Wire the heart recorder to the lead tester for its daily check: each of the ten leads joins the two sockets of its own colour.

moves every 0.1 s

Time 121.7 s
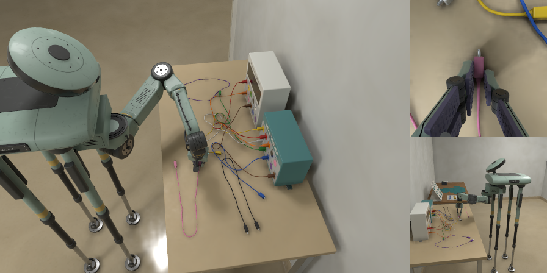C550 R492787449503597524599500486013e453712515

hold
hold
hold
hold
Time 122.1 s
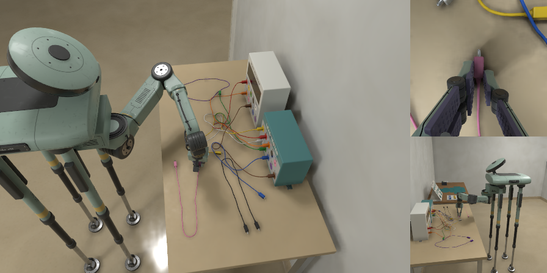C550 R492787449503597524599500486012e453712515

hold
hold
R499500500
hold
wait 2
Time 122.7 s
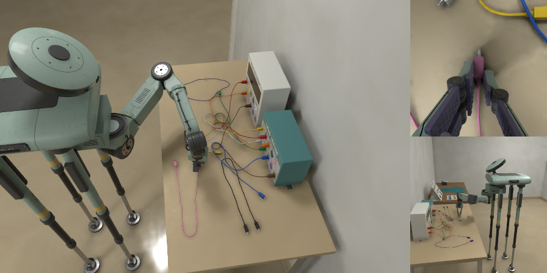C550 R492787449503597524599500486012e453712515

R500492502
R502483506500501500500
R506477520500507500500e476491510
R511477535500514500500e464495516
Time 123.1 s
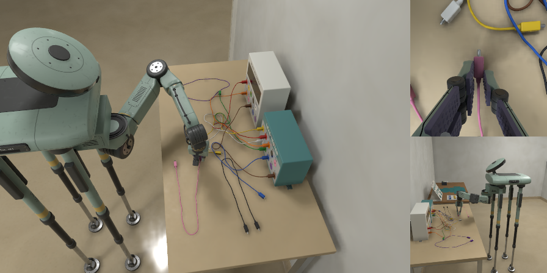C550 R494779455505597524598500479012e448710517

R515480548500519500500e456503520
R518485554500522500500e455509519
R520489559501524500500e456513517
R520492558501523500500e463514513
